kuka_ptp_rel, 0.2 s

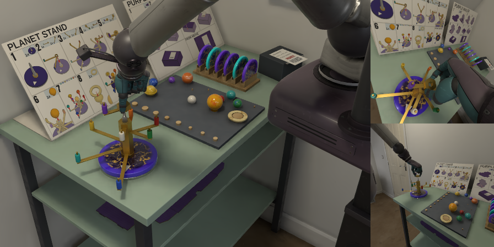R joints -78 55 -42 99 -8 31 105, 482 290 185, 10 10 -99, 73 -69 0, 13, tips 15 27 124, 15 65 125, 6 45 63, -10 43 56, -22 42 51. Torso joints 863. Base. Camera -308 833 764, 60 -57 -56, -69 -72 0

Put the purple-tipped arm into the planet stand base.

PTP_REL {A1 0.26, A2 1.78, A3 0.46, A4 -0.28, A5 0.47, A6 -1.17, A7 0.66}
GRIP(0.0)
